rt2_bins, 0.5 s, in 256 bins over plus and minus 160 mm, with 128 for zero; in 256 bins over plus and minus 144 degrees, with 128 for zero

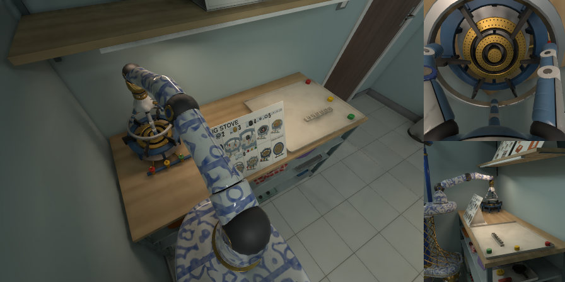R 689 106 969, -2 3 -100, -53 85 3, 142, tips 0 -93 137, 80 46 143, -78 45 145. Base. Camera 8 117 1601, 55 -28 -79, -46 -89 0

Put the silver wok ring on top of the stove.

0 127 131 113 128 128 128 0 128 128 128 128 128 128 128 128 128 128 128 128
